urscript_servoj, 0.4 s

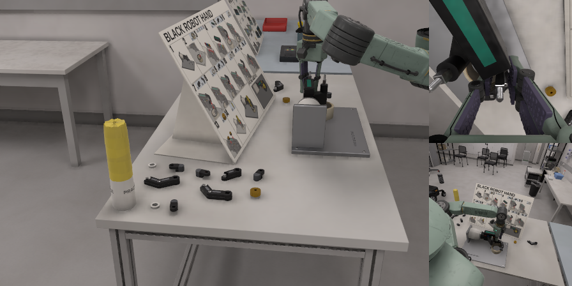R joints -65 110 76 126 66 90 -148, 590 -17 113, 0 0 -100, 100 -10 0, 21. Torso joints 619. Base. Camera 102 1392 609, 47 -77 -43, -86 -51 -2
servoj([-1.1315, 1.9144, 1.3191, 2.1950, 1.1489, 1.5662, -2.5812])
rq_move(210)
set_torso([0.619])
set_base([0.000, 0.000, 0.0000])

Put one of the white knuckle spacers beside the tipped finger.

servoj([-1.1307, 1.9067, 1.3384, 2.2059, 1.1674, 1.5515, -2.5860])
rq_move(255)
